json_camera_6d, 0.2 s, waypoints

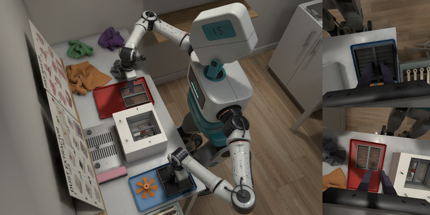R -169 -110 1518, -3 55 83, 34 79 -51, 34. L 71 347 1377, -3 55 83, 38 78 -50, 30. Base. Camera 1386, 3 -55 -84
{"right": {"position": [-0.169, -0.110, 1.518], "rotation": [0.938, -0.274, 0.212, 0.345, 0.787, -0.512], "gripper": 0.034}, "left": {"position": [0.071, 0.347, 1.377], "rotation": [0.923, -0.304, 0.234, 0.383, 0.777, -0.499], "gripper": 0.030}, "base": [0.000, 0.000, 0.000]}

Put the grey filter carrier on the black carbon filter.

{"right": {"position": [-0.169, -0.110, 1.518], "rotation": [0.938, -0.274, 0.212, 0.345, 0.787, -0.512], "gripper": 0.034}, "left": {"position": [0.071, 0.332, 1.356], "rotation": [0.923, -0.304, 0.235, 0.383, 0.777, -0.499], "gripper": 0.030}, "base": [0.000, 0.000, 0.000]}
